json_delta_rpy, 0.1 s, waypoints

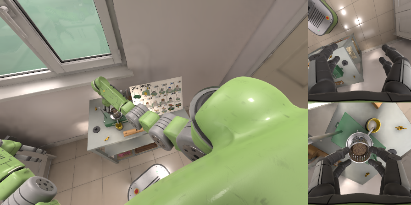R 638 -80 151, 0 0 -100, -32 95 0, 46, tips 18 -31 146, 18 31 147, -18 31 146, -18 -31 147. L 558 375 257, 0 0 -100, 69 73 0, 107, tips 18 62 147, 18 -61 147, -18 -62 147, -18 62 146. Base. Camera 93 -44 848, 47 -36 -81, -61 -79 0

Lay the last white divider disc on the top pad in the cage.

{"right": {"position": {"x": 0.1, "y": -0.1, "z": 0.1}, "rotation": {"roll": -0.3, "pitch": -0.1, "yaw": 0.0}, "grip": 0.42, "thumb": {"thumb_x": 0.0, "thumb_y": -3.8, "thumb_z": 0.0}, "index": {"index_x": 0.0, "index_y": 3.8, "index_z": -0.1}, "middle": {"middle_x": 0.0, "middle_y": 4.6, "middle_z": 0.0}, "ring": {"ring_x": 0.0, "ring_y": -4.4, "ring_z": 0.0}}, "left": {"position": {"x": -0.2, "y": -0.3, "z": 0.2}, "rotation": {"roll": 0.1, "pitch": 0.0, "yaw": 0.0}, "grip": 0.86, "thumb": {"thumb_x": 0.7, "thumb_y": 0.3, "thumb_z": -0.2}, "index": {"index_x": 0.0, "index_y": -0.1, "index_z": -0.1}, "middle": {"middle_x": 0.0, "middle_y": -0.3, "middle_z": -0.1}, "ring": {"ring_x": 0.0, "ring_y": -0.4, "ring_z": -0.1}}, "base": {"forward": 0.5, "left": 0.6, "turn_left": -0.1}}
